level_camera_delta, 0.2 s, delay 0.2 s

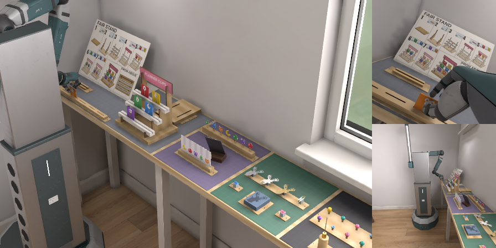R -556 1361 2454, -3 92 39, 77 -23 60, 10, tips 15 29 125, 15 64 125, 7 44 74. Base. Camera 2245, 0 54 84, 100 1 0

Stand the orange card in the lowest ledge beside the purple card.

R500500500500500500491t500507500i501494500m500500500 B500500500
